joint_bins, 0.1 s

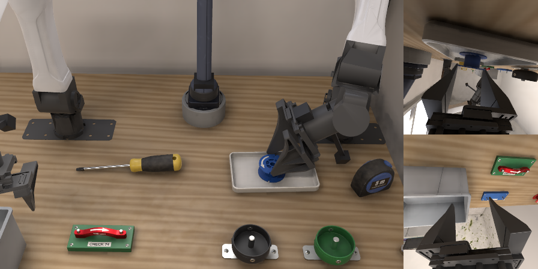R joints -3 -2 108 53 81 -18, 373 -304 915, 36 14 -92, -28 96 4, 75. L joints 18 -40 161 30 38 -56, 186 143 836, 4 -84 -54, 100 5 0, 54. Camera 799 7 1472, -73 -1 -68, -2 100 0

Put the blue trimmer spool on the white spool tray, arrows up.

128 128 128 128 128 128 255 128 128 129 128 128 128 254
